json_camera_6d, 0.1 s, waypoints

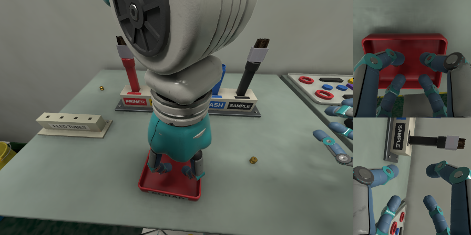R 272 5 218, -38 -45 81, 57 -80 -18, 49, tips 0 -31 123, 32 0 123, 0 32 123, -31 0 123. L 3 76 236, -1 69 73, 82 -42 40, 31, tips 0 22 123, 22 0 123, 0 -22 123, -21 0 123. Base. Head 12 46. Camera 269, 0 -69 -72
{"right": {"position": [0.272, 0.005, 0.218], "rotation": [-0.733, -0.391, -0.557, 0.567, -0.804, -0.181], "gripper": 0.049, "thumb": [0.000, -0.031, 0.123], "index": [0.032, 0.000, 0.123], "middle": [0.000, 0.032, 0.123], "ring": [-0.031, 0.000, 0.123]}, "left": {"position": [0.003, 0.076, 0.236], "rotation": [-0.578, -0.597, 0.557, 0.816, -0.416, 0.401], "gripper": 0.031, "thumb": [0.000, 0.022, 0.123], "index": [0.022, 0.000, 0.123], "middle": [0.000, -0.022, 0.123], "ring": [-0.021, 0.000, 0.123]}, "base": [0.000, 0.000, 0.000], "head": [0.218, 0.802]}

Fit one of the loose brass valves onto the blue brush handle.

{"right": {"position": [0.272, 0.005, 0.218], "rotation": [-0.732, -0.391, -0.557, 0.567, -0.804, -0.181], "gripper": 0.049, "thumb": [0.000, -0.031, 0.123], "index": [0.032, 0.000, 0.123], "middle": [0.000, 0.032, 0.123], "ring": [-0.031, 0.000, 0.123]}, "left": {"position": [0.100, 0.062, 0.236], "rotation": [-0.587, -0.591, 0.553, 0.809, -0.422, 0.409], "gripper": 0.031, "thumb": [0.000, 0.022, 0.121], "index": [0.021, 0.000, 0.122], "middle": [0.000, -0.022, 0.123], "ring": [-0.021, 0.000, 0.122]}, "base": [0.000, 0.000, -0.001], "head": [0.209, 0.796]}
